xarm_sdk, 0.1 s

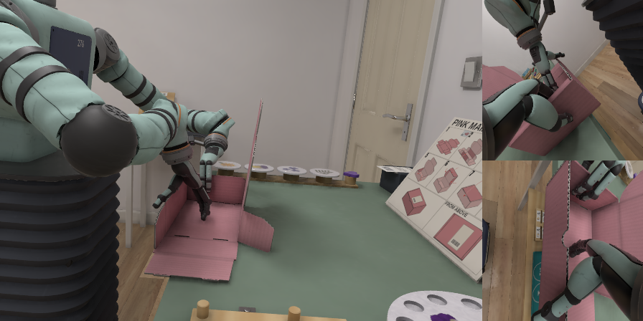R 363 -73 829, -14 -40 -91, 71 59 -37, 81, tips 14 -22 97, 15 104 95, 4 96 99. L 398 90 838, -1 -21 -98, 4 98 -21, 3, tips 12 -32 103, 16 -48 105, 2 -49 104. Base. Camera 480 -812 1117, 1 98 -21, 100 1 8
right.set_servo_cartesian([363.0, -72.7, 828.7, -157.7, 11.3, 134.4])
right.set_gripper_position(850)
right.move_thumb(14.1, -22.3, 96.8)
right.move_index(14.6, 104.2, 94.7)
right.move_middle(3.5, 96.5, 98.9)
left.set_servo_cartesian([397.8, 90.2, 838.3, -168.0, 0.0, 177.8])
left.set_gripper_position(35)
left.move_thumb(11.7, -32.5, 103.1)
left.move_index(15.8, -48.1, 104.5)
left.move_middle(2.0, -48.7, 104.0)
base.move(0.0, 0.0, 0.0)

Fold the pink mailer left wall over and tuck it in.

right.set_servo_cartesian([361.9, -75.7, 821.8, -155.6, 10.9, 134.8])
right.move_thumb(13.2, -22.2, 96.9)
right.move_index(17.5, 100.1, 97.3)
right.move_middle(3.0, 100.1, 99.0)
left.set_servo_cartesian([398.4, 89.0, 838.5, -176.9, -0.1, 177.8])
left.set_gripper_position(0)
left.move_thumb(16.3, -60.4, 87.9)
left.move_index(16.9, -28.3, 94.5)
left.move_middle(3.6, -38.0, 98.3)
base.move(-0.1, -0.1, 0.0)
